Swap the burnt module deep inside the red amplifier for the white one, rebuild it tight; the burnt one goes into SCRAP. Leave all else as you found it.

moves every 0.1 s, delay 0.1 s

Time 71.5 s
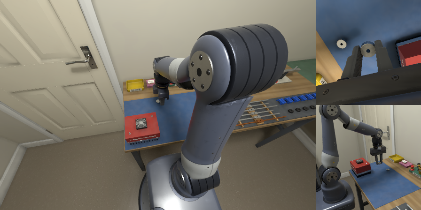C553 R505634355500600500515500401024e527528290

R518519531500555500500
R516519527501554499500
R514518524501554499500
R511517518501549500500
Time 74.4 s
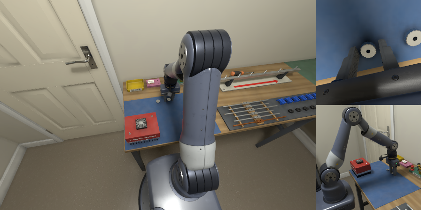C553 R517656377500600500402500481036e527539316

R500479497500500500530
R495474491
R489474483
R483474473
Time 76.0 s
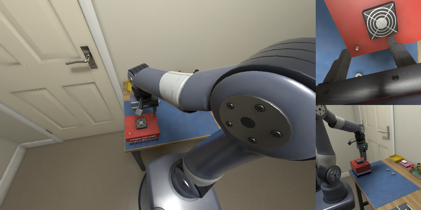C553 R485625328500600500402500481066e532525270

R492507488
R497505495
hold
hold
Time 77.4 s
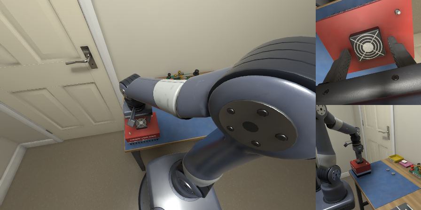C553 R480630321500600500402500481066e530525271

R501507500
hold
R500500500
R500500500501500500476
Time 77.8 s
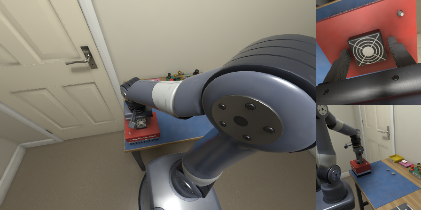C553 R480633321500600500402500481066e529525272

hold
R501500500500500500500
hold
hold
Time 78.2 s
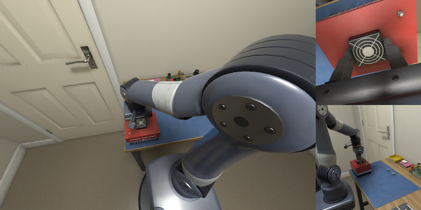C553 R480634321500600500402500481051e529525272

hold
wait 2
R501488500
R501476500
R501467500
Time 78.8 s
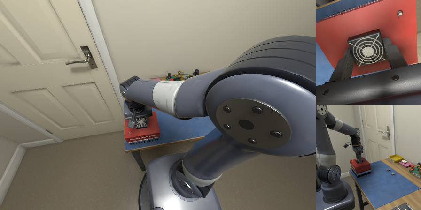C553 R480630321500600500402500481051e530525271

R501465500
R500467502
R499472506
R497479519
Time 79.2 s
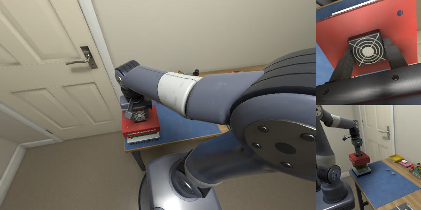C553 R480616322500600500402500481051e535525266

R494485532
R492494543
R491503547
R492513547
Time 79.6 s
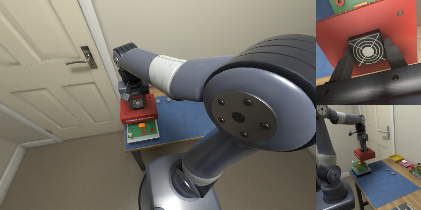C553 R477612337500600500402500481051e529525272

R492522544
R493531537
R495539529
R497544519
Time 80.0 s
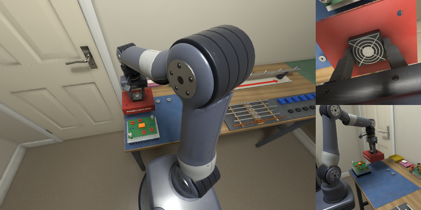C553 R473623354500600500402500481051e519529288

R498544510
R500536503
R501525500
R501516499
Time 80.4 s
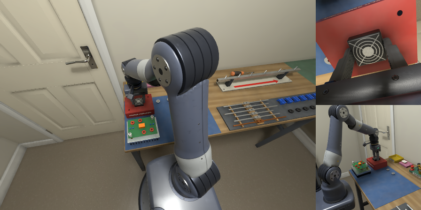C553 R472640358500600500402500481051e513534299

R501510499
hold
R501500499
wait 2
R501499500
hold
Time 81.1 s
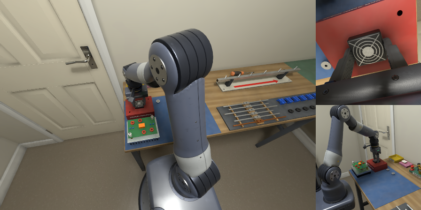C553 R472644358500600500402500481051e511535301

hold
hold
R501499499500500500511
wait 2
R500500500
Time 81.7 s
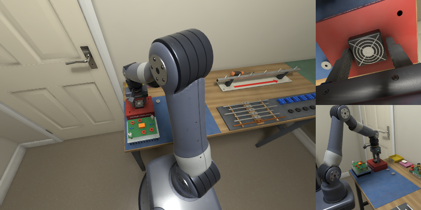C553 R472644358500600500402500481062e511535301

hold
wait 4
R502499499
hold
R501499499
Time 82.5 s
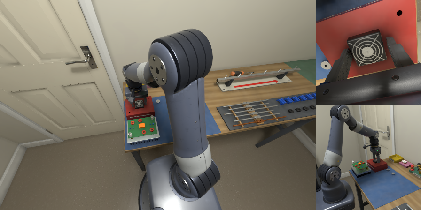C553 R472644358500600500402500481062e511535301

hold
hold
R501489499
R501479498
R500475491
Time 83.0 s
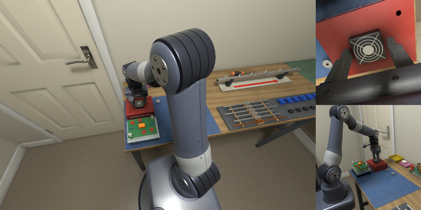C553 R473641358500600500402500481062e512534300

R499477481500500500466
R497480467
R496482456
R496485450
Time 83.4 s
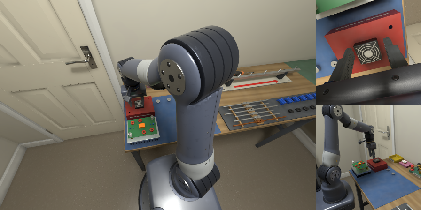C553 R472633350500600500402500481052e516530291

R496488449
R495490449
R495493449
R496497452
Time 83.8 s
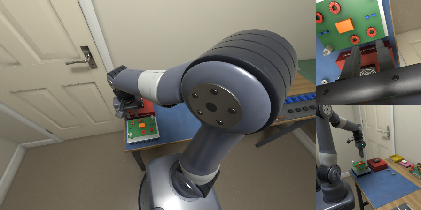C553 R469627328500600501402500481028e523526277

R496501457
R497505470
R499508484
R500506493
